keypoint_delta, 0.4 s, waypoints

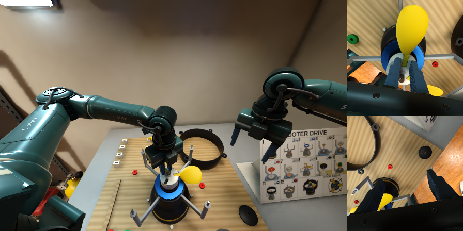R 235 285 250, 0 100 0, 72 0 -69, 80. L -27 379 244, 0 100 0, 81 0 58, 18. Base. Camera 579, 0 54 84, 100 0 0

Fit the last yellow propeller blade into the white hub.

R500500500 L481473548507501491488500510 B500500500
